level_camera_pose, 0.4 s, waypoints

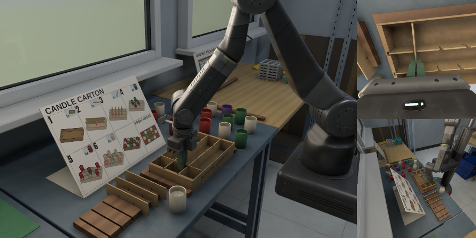R 17 584 901, 0 100 0, 57 0 82, 2. Base. Camera 625, 0 41 91, 100 -1 0
R504646475500600500557500582002 B500500500

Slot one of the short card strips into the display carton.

R504647475500600500557500582024
